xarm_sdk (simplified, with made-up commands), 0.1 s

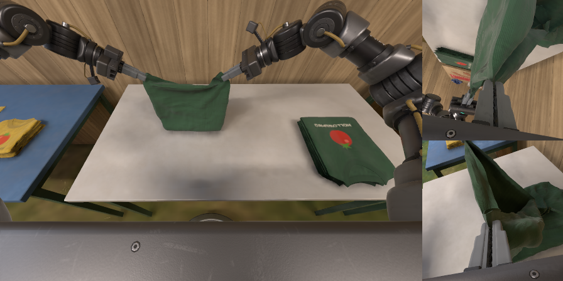R 606 -52 293, 11 81 -57, 99 -14 0, 3. L 606 247 293, 11 -81 -57, 99 14 0, 2. Base. Head 0 55. Camera 126 0 579, 57 0 -82, 0 -100 0
right.set_servo_cartesian([606.3, -52.4, 293.3, 179.9, -55.1, 82.1])
right.set_gripper_position(21)
left.set_servo_cartesian([606.5, 247.2, 293.3, -179.6, 55.1, 98.4])
left.set_gripper_position(16)
base.move(0.0, 0.0, 0.0)
head.move(0.0, 55.1)

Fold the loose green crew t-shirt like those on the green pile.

right.set_servo_cartesian([604.5, -52.4, 294.8, 179.6, -55.1, 82.3])
right.set_gripper_position(42)
left.set_servo_cartesian([604.7, 247.1, 294.8, -179.8, 55.1, 98.2])
left.set_gripper_position(0)
base.move(-44.6, 0.0, 0.1)
